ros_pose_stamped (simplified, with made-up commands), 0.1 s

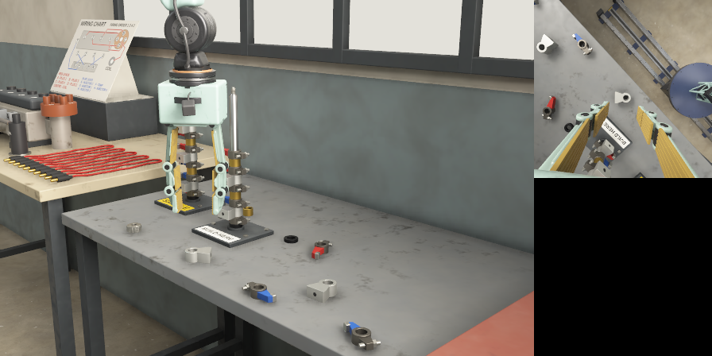R 462 -467 843, 1 1 -100, -62 79 0, 69. Camera -299 -1497 1227, 66 71 -26, 73 -68 -1
pose: {position: {x: 0.4622, y: -0.4675, z: 0.8434}, orientation: {x: -0.327, y: 0.945, z: 0.004, w: 0.006}}
gripper: {position: 0.0692}

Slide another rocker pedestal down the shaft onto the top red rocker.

pose: {position: {x: 0.4536, y: -0.4777, z: 0.8091}, orientation: {x: -0.374, y: 0.927, z: 0.001, w: -0.001}}
